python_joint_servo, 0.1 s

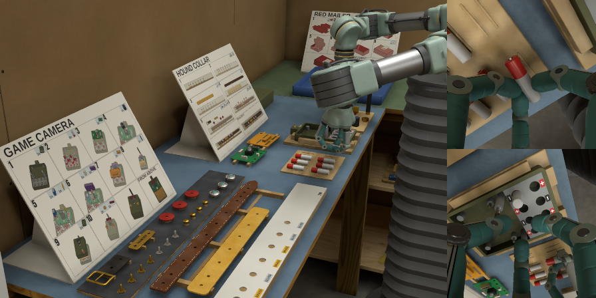R joints 78 22 -83 115 -136 113 110, 403 -33 116, -2 7 -100, -57 82 7, 25, tips 0 -20 146, 18 10 147, -17 10 146. L joints 75 41 -99 129 -145 92 -34, 381 136 36, 11 -10 -99, -14 -99 8, 7, tips 0 19 132, 6 -5 132, -6 -5 131. Torso joints 422. Base. Camera 70 1642 663, 37 -85 -38, -92 -40 0
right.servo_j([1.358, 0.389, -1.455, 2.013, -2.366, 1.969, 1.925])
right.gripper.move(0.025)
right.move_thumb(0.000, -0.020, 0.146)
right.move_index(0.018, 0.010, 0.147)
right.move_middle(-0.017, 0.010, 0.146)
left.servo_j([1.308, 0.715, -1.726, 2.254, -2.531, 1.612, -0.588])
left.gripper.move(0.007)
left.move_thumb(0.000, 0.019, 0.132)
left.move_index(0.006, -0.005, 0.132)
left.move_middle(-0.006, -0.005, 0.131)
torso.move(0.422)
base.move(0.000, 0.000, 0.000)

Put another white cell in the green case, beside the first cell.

right.servo_j([1.341, 0.406, -1.296, 1.971, -2.200, 1.849, 1.714])
right.move_thumb(0.000, -0.021, 0.146)
right.move_index(0.018, 0.011, 0.147)
right.move_middle(-0.018, 0.011, 0.146)
left.servo_j([1.284, 0.855, -1.666, 2.276, -2.410, 1.323, -0.880])
left.gripper.move(0.000)
left.move_thumb(0.000, 0.011, 0.128)
left.move_index(-0.002, 0.002, 0.124)
left.move_middle(0.001, 0.001, 0.125)
